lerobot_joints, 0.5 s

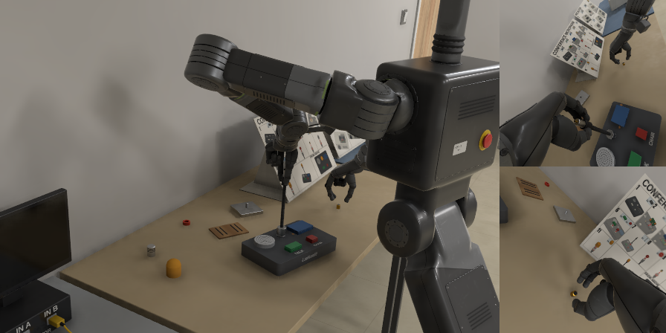R joints 69 55 -113 100 -155 26 -117, 436 -241 41, 0 0 -100, 90 43 0, 30, tips 15 25 124, 24 70 125, 6 69 125, -10 41 66, -21 39 59. L joints 109 41 -133 135 33 -47 86, 351 103 215, 0 1 -100, -84 55 0, 10, tips 16 -33 124, 24 -59 125, 6 -58 125, -10 -41 57, -21 -40 52. Torso joints 372. Base. Camera -694 1148 799, 70 -62 -35, -64 -76 5
{"right_j1.pos": 69.2, "right_j2.pos": 55.5, "right_j3.pos": -113.4, "right_j4.pos": 100.0, "right_j5.pos": -154.5, "right_j6.pos": 26.3, "right_j7.pos": -117.3, "right_grip.pos": 31, "right_thumb_x.pos": 15.3, "right_thumb_y.pos": 24.7, "right_thumb_z.pos": 124.3, "right_index_x.pos": 24.1, "right_index_y.pos": 69.7, "right_index_z.pos": 125.5, "right_middle_x.pos": 6.3, "right_middle_y.pos": 69.0, "right_middle_z.pos": 125.3, "right_ring_x.pos": -9.7, "right_ring_y.pos": 40.6, "right_ring_z.pos": 65.7, "right_little_x.pos": -21.1, "right_little_y.pos": 39.0, "right_little_z.pos": 59.4, "left_j1.pos": 108.5, "left_j2.pos": 41.4, "left_j3.pos": -133.0, "left_j4.pos": 134.7, "left_j5.pos": 33.5, "left_j6.pos": -47.1, "left_j7.pos": 85.7, "left_grip.pos": 11, "left_thumb_x.pos": 16.2, "left_thumb_y.pos": -33.2, "left_thumb_z.pos": 123.6, "left_index_x.pos": 23.7, "left_index_y.pos": -59.0, "left_index_z.pos": 125.0, "left_middle_x.pos": 6.0, "left_middle_y.pos": -58.1, "left_middle_z.pos": 125.0, "left_ring_x.pos": -9.7, "left_ring_y.pos": -41.1, "left_ring_z.pos": 57.3, "left_little_x.pos": -21.4, "left_little_y.pos": -40.5, "left_little_z.pos": 52.0, "t1.pos": 372.2, "forward.pos": 0.0, "left.pos": 0.0, "turn_left.pos": 0.0}

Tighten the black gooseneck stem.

{"right_j1.pos": 69.0, "right_j2.pos": 55.4, "right_j3.pos": -113.4, "right_j4.pos": 99.9, "right_j5.pos": -154.7, "right_j6.pos": 26.3, "right_j7.pos": -117.1, "right_grip.pos": 31, "right_thumb_x.pos": 15.4, "right_thumb_y.pos": 25.1, "right_thumb_z.pos": 124.3, "right_index_x.pos": 24.1, "right_index_y.pos": 69.8, "right_index_z.pos": 125.4, "right_middle_x.pos": 6.3, "right_middle_y.pos": 68.9, "right_middle_z.pos": 125.3, "right_ring_x.pos": -9.7, "right_ring_y.pos": 40.6, "right_ring_z.pos": 65.8, "right_little_x.pos": -21.6, "right_little_y.pos": 39.1, "right_little_z.pos": 58.8, "left_j1.pos": 118.3, "left_j2.pos": 38.7, "left_j3.pos": -145.5, "left_j4.pos": 127.8, "left_j5.pos": 41.8, "left_j6.pos": -17.6, "left_j7.pos": 59.2, "left_grip.pos": 0, "left_thumb_x.pos": 16.0, "left_thumb_y.pos": -51.3, "left_thumb_z.pos": 116.9, "left_index_x.pos": 22.1, "left_index_y.pos": -50.7, "left_index_z.pos": 122.0, "left_middle_x.pos": 5.4, "left_middle_y.pos": -48.0, "left_middle_z.pos": 120.0, "left_ring_x.pos": -10.3, "left_ring_y.pos": -42.6, "left_ring_z.pos": 55.8, "left_little_x.pos": -21.5, "left_little_y.pos": -41.6, "left_little_z.pos": 51.0, "t1.pos": 373.1, "forward.pos": 0.0, "left.pos": 0.0, "turn_left.pos": 0.0}
